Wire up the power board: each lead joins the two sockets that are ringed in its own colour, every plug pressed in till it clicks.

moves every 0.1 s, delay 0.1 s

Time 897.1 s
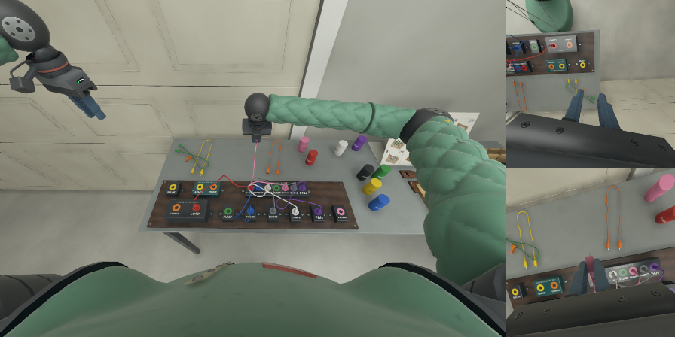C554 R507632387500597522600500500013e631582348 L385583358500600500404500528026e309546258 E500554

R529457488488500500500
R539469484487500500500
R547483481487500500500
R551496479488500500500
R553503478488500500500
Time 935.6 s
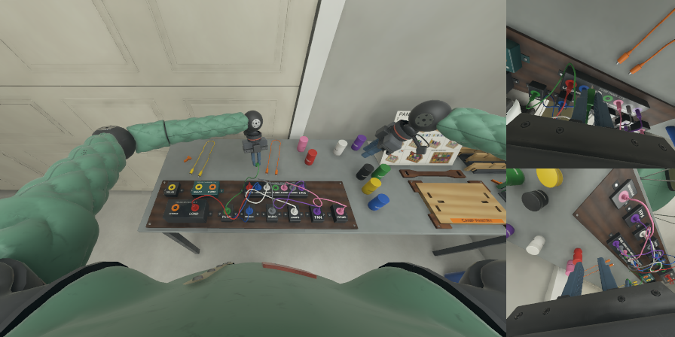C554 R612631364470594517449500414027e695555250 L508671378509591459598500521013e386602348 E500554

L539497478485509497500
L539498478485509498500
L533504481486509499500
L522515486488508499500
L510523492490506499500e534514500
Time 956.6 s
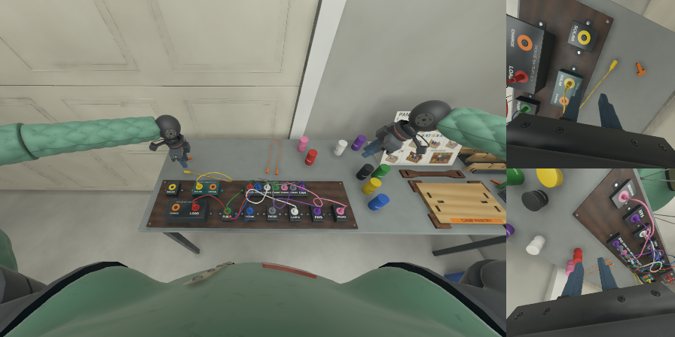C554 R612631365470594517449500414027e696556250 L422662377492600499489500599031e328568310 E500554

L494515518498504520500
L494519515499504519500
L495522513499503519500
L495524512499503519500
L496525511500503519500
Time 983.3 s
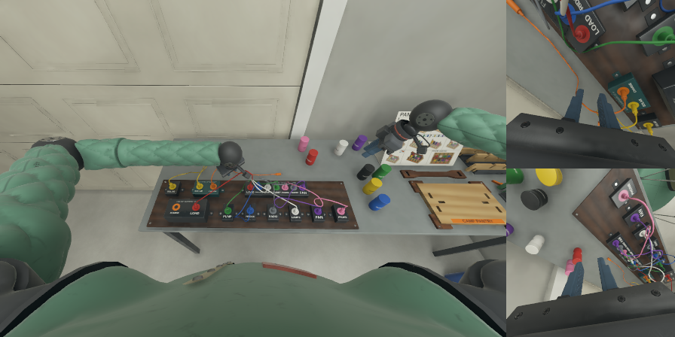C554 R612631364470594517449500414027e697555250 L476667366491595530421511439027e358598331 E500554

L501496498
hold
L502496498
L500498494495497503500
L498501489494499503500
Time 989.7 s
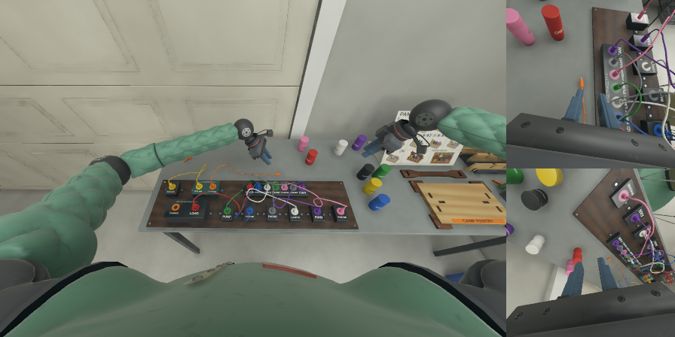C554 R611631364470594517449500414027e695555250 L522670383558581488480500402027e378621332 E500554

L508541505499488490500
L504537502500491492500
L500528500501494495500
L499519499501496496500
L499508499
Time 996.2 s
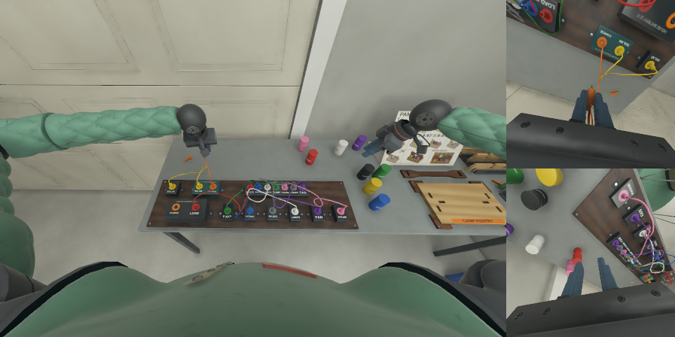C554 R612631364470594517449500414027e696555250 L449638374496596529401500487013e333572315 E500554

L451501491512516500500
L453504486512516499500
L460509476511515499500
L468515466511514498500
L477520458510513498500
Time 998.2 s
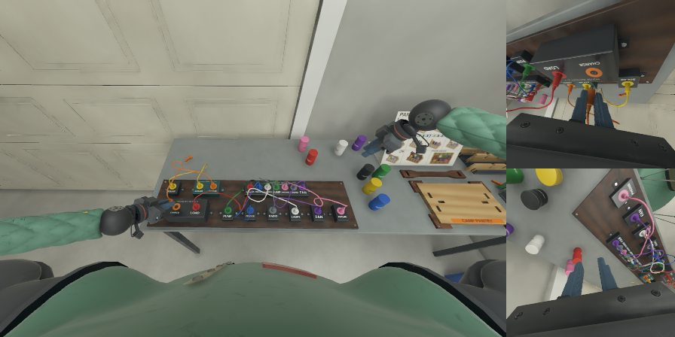C554 R612631365470594517449500414027e696556252 L414672330536571561414500551013e306560245 E500554

L501500500
hold
hold
hold
hold
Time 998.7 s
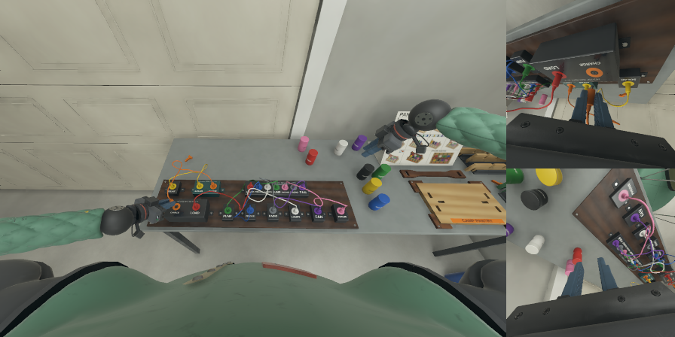C554 R612631365470594517449500414027e696556252 L414672330536571561414500551013e306560245 E500554

L500505498
L500511498
L500514499
L499513499
L499511499
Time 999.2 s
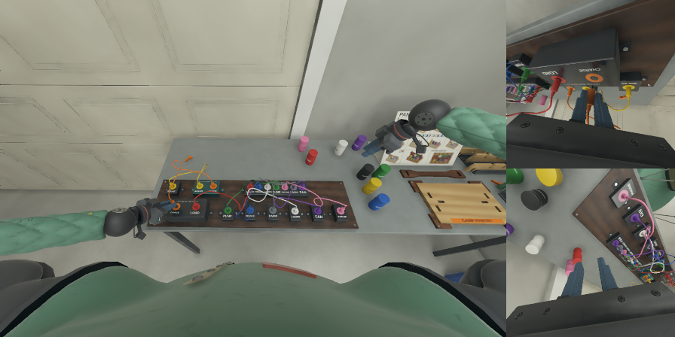C554 R612631365470594517449500414027e696556252 L415676330536571561414500551013e306563248 E500554

L500509499
L500508498e501504510
L500509498e502506510
L500510499
L500510499
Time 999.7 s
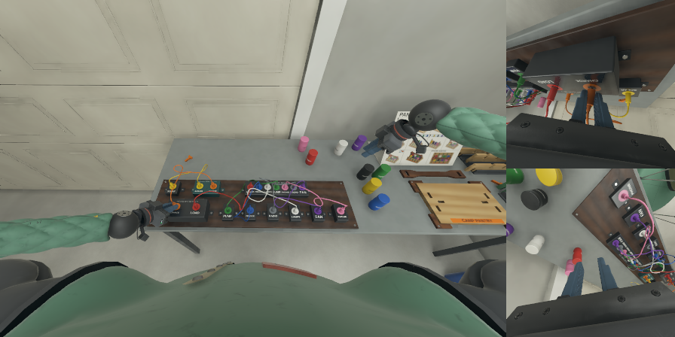C554 R612631365470594517449500414027e696556252 L414680330536570562414499551013e307565250 E500554

L500508499
hold
hold
hold
L500503499
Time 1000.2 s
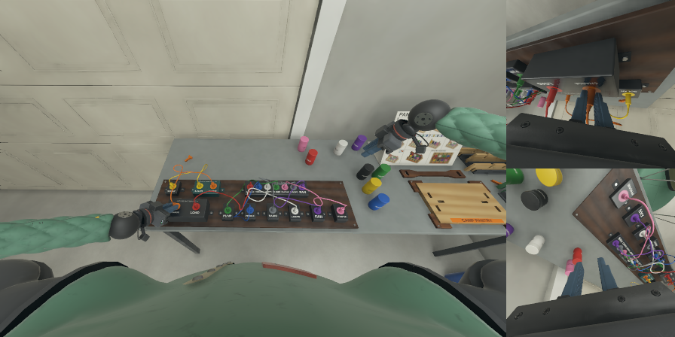C554 R612631366470594517449500414027e696556253 L414681331536569562414500551013e306565251 E500554

L500500499
L500499499
hold
hold
hold
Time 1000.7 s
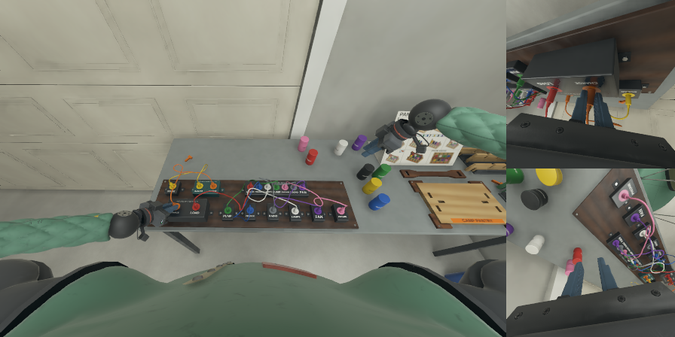C554 R612631365470594517449500414027e696556252 L414681330536570561414500551013e307565250 E500554

L500498499
hold
hold
L500497499500500500514
hold
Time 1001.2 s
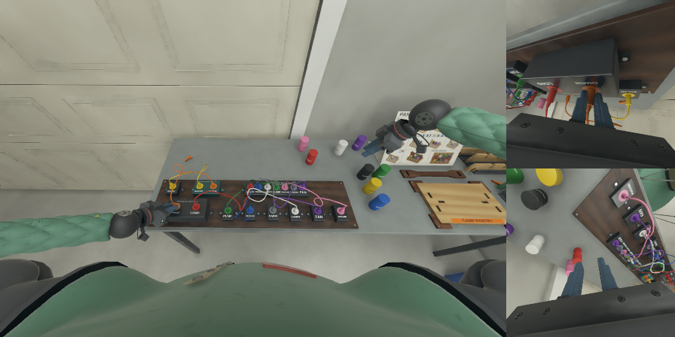C554 R612631365470594517449500414027e696556252 L414681330536571561414500551013e307565250 E500554

hold
hold
hold
L500500499
L498497496
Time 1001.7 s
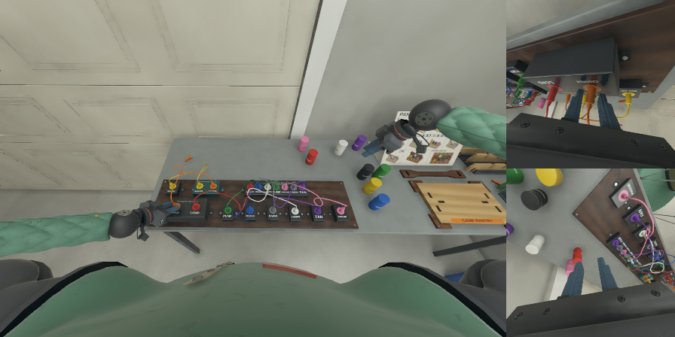C554 R612631365470594517449500414027e696556252 L414680330536571561414500551027e307565250 E500554

L495490491500501500500
L492482485500502500500
L491475480500503500500
L500477482500504500500
L517484490500505500500
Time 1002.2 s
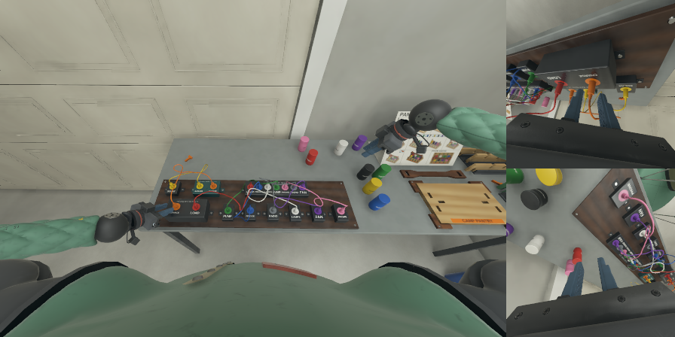C554 R612631365470594517449500414027e697556251 L412673324538571560416500554027e306558242 E500554

L531492498500506500500
L537496502500506500500
L536499505500505500500
L535501506501504499500
L528503508e507522533
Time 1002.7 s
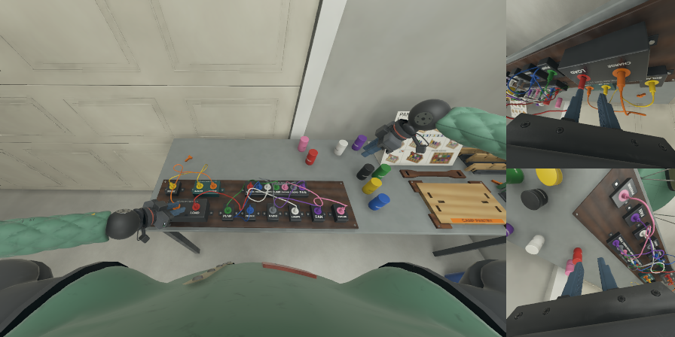C554 R612631366470594517449500414027e696556252 L428670324543571556421500561027e306563248 E500554

L521507510500501500500e508520533
L515507513e507517528
L511505512
L507502509
L503500504
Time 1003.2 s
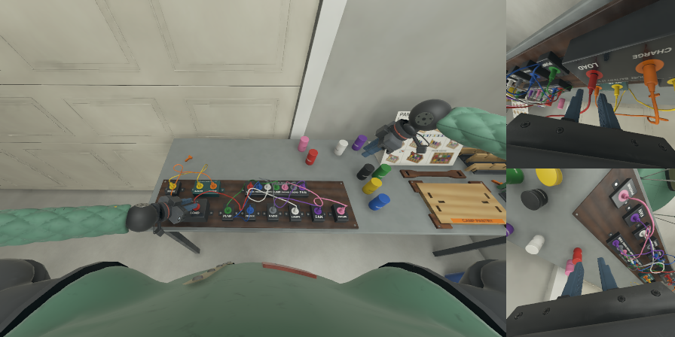C554 R612631365470594517449500414027e696556251 L438673331544571555422500562027e310573263 E500554

hold
hold
hold
hold
hold
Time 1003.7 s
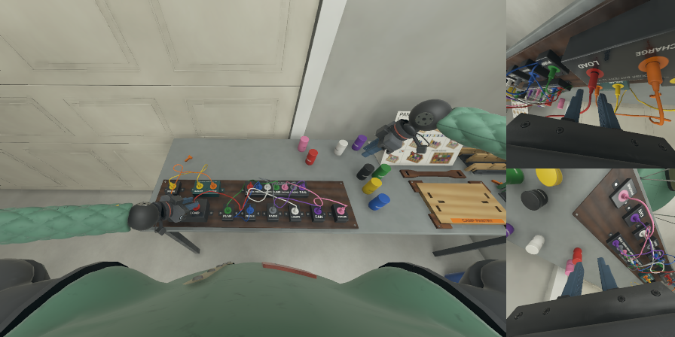C554 R612631365470594517449500414027e696556251 L438673331544571555422500562027e310573263 E500554

L499500499
hold
hold
hold
L499499499500500500473
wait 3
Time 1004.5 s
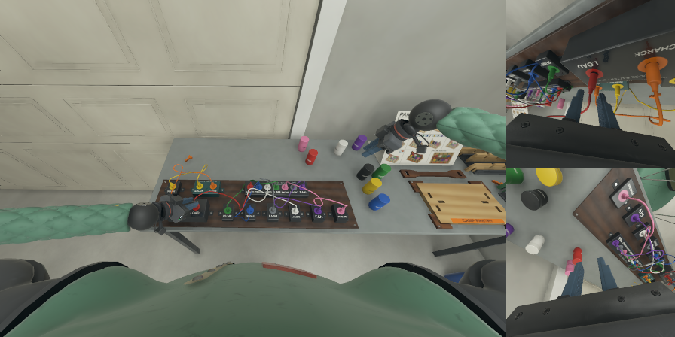C554 R612631365470594517449500414027e696556251 L438673331544571555422500562006e310573263 E500554

hold
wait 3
L499500499
L499502499
L499504499
L499507499
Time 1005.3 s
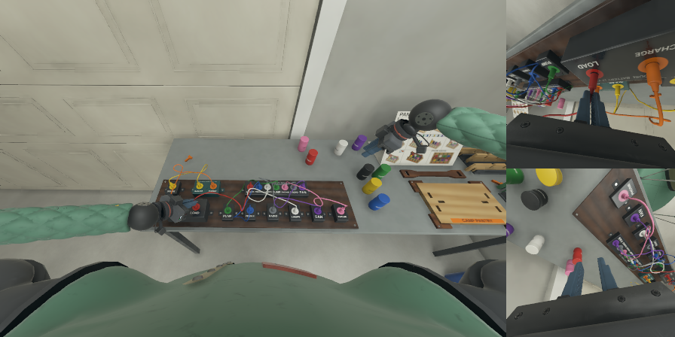C554 R612631365470594517449500414027e696556252 L438673331544570555422500563004e310574263 E500554

L499509499500500500500
L499510499
L499512500
L499500500500500500500
L499500500499500501500
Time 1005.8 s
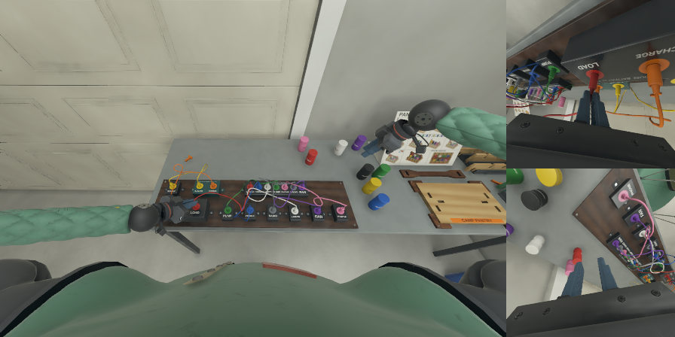C554 R612631366470594517449500414027e696556253 L437674331545569557422500563004e309574263 E500554

hold
hold
hold
hold
L499499499499500500500
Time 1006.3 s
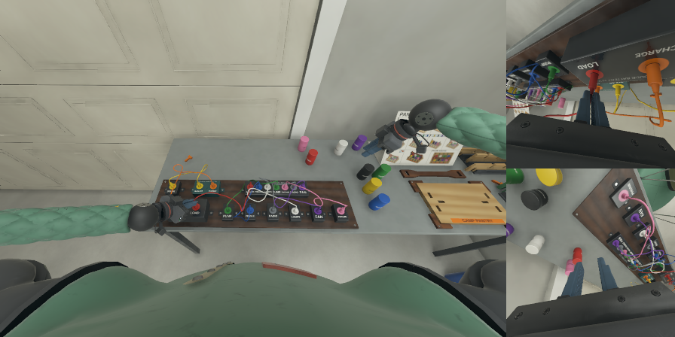C554 R612631365470594517449500414027e696556252 L438674331545570556422500563004e310574263 E500554

L499498499
hold
hold
hold
hold
L499497499
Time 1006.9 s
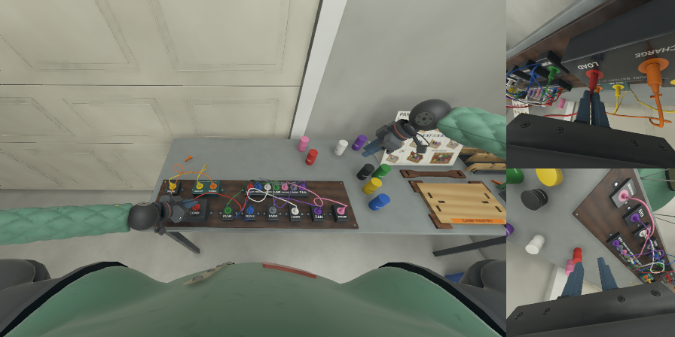C554 R612631365470594517449500414027e696556251 L438674331545571555422501563004e310574263 E500554

hold
hold
L500500499
L500502499
hold
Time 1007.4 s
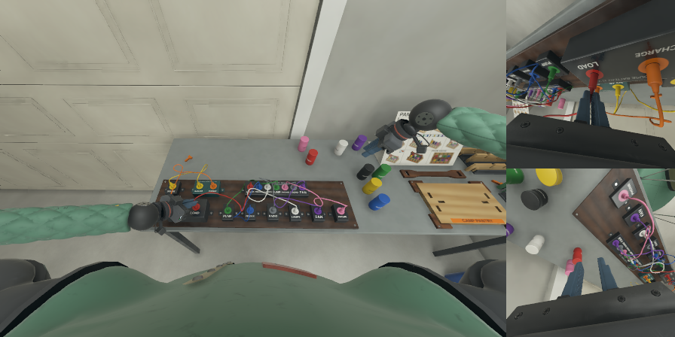C554 R612631365470594517449500414027e696556251 L438674331545571555422500563004e310574263 E500554

hold
hold
L499499499500500500500
hold
hold
hold
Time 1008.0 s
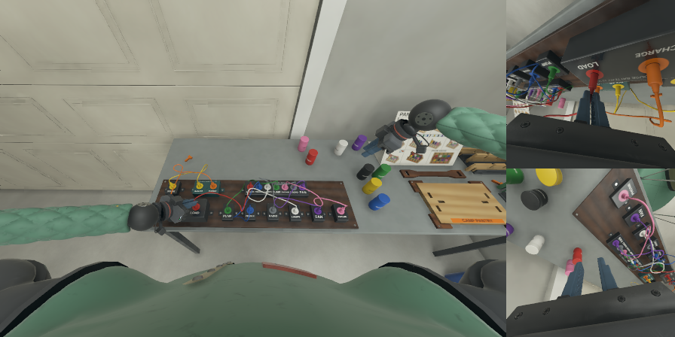C554 R612631365470594517449500414027e696556251 L438674331545570555422500563004e310574262 E500554

L500499499500500500523
hold
hold
hold
L499498499
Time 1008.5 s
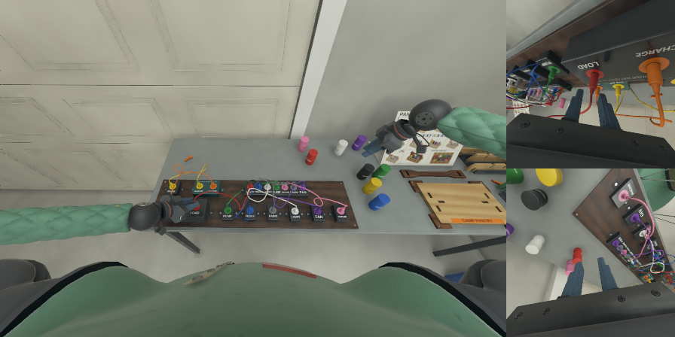C554 R612631365470594517449500414027e696556251 L438674331545570555422500563027e310574263 E500554

L497494497499502502500
L496487496497505503500
L494478496495508504500
L493472499494509506500
L489468504493510507500
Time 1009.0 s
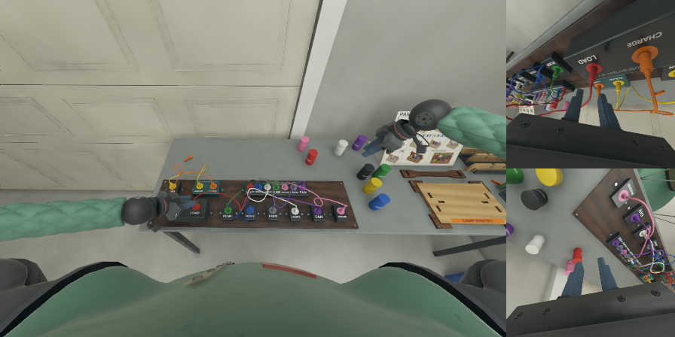C554 R612631365470594517449500414027e696556251 L436667330545575548428500569027e309569261 E500554

L487468509492510508500
L482467515491510509500
L479464519491510510500
L473465522492509509500
L469467523494508508500
